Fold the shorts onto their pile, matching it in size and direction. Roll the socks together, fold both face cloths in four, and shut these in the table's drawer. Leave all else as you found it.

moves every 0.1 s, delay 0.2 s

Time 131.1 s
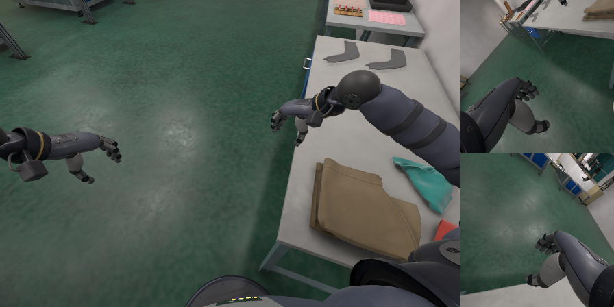C552 R543607351500600500433500574060t515509625i521584625m504584625r487585621l472587609e623580289 L421607321500600500446500416060t515491625i521416625m504416625r487415622l473413609e384604242 E488552

R498500500 B500500533
L498500499 B500500542
B500500550
B500500557
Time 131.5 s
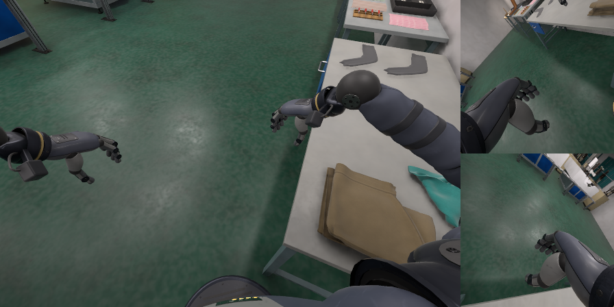C552 R542607351500600500433500574060t515509625i521584625m504584625r487585621l472587609e622580289 L421607321500600500446500416060t515491625i521416625m504416625r487415622l473413609e384604242 E488552

B500500564
R499499500 B500500569
B500500573
R499500500 L499500499 B500500576
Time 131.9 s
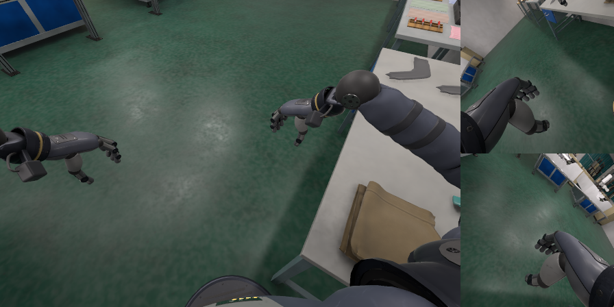C552 R542607351500600500433500574060t515509625i521584625m504584625r487585621l472587609e622580289 L421607321500600500446500416060t515491625i521416625m504416625r487415622l473413609e383604242 E488552

L499500499 B500500578
B500500579
B500500579
B500500577
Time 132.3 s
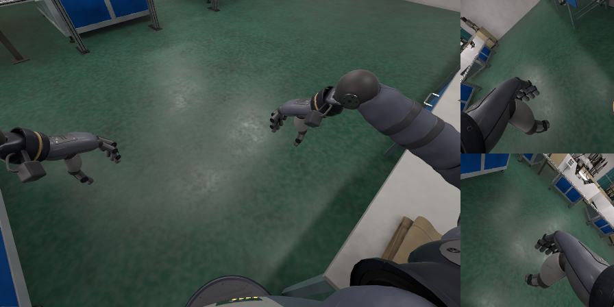C552 R542607351500600500433500574060t515509625i521584625m504584625r487585621l472587609e624580286 L421607321500600500446500416060t515491625i521416625m504416625r487415622l473414609e384604246 E488552

B500500574
B500500570
B500500564
B500500558
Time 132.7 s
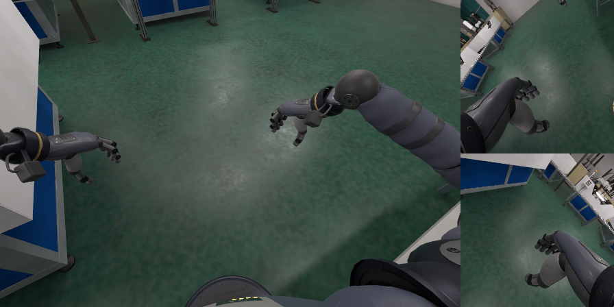C552 R542607351500600500433500574060t515509625i521584625m504584625r487585621l472587609e624580286 L421607321500600500446500416060t515491625i521416625m504416625r487415622l473414609e384604245 E488552

L501500500 B500500551
R501500500 B500500544
B500500535
L501499501 B500500526
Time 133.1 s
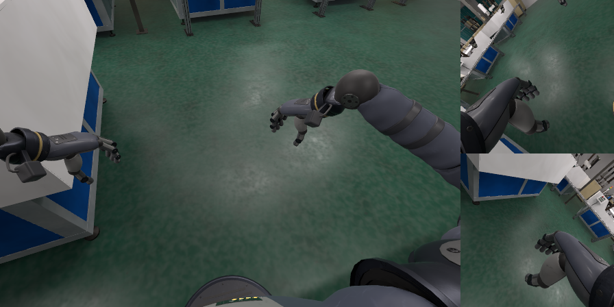C552 R542607351500600500433500574060t515509625i521584625m504584625r487585621l472587609e623580287 L421607321500600500446500416060t515491625i521416625m504416625r487415622l473414609e384604244 E488552

R502500499 B500500516
L502500501 B500500507
B508500501
B522500499
